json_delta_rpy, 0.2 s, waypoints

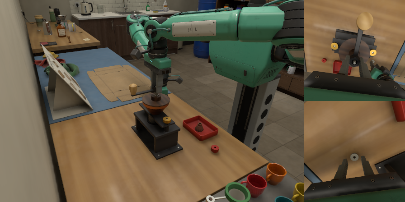R 472 -135 37, -1 1 -100, 39 92 0, 38. L 601 16 234, 0 -1 -100, -8 -100 1, 25. Base. Camera 1009 592 568, -49 -73 -48, -83 55 1

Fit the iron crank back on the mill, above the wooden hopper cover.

{"right": {"position": {"x": 1.2, "y": -0.2, "z": -23.1}, "rotation": {"roll": 0.2, "pitch": -0.1, "yaw": -0.5}}, "left": {"position": {"x": 1.0, "y": 0.2, "z": -14.4}, "rotation": {"roll": 0.0, "pitch": -0.1, "yaw": 0.0}, "grip": 0.00}, "base": {"forward": 0.3, "left": 0.6, "turn_left": 0.0}}
